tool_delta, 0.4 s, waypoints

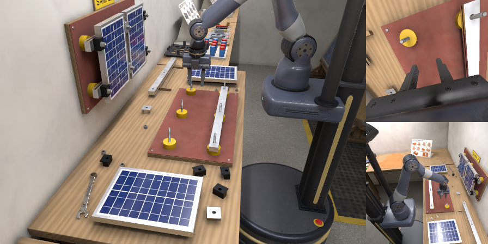R 59 502 1152, 0 100 0, 98 0 -20, 42. Base. Camera 604, 0 52 86, 100 -1 0

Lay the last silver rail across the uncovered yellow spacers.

R610410480500501500501 B500500500
